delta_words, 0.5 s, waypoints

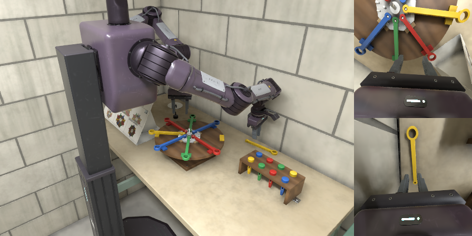R 383 682 1085, 9 99 10, -68 13 -72, 22. L 10 571 1134, 0 100 0, -99 0 12, 52. Base. Camera 743, 0 47 88, 100 1 0

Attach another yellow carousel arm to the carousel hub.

R right 1 down 4 away 4 cw 1 L left 34 down 25 away 202 tipaway 0 B500500500
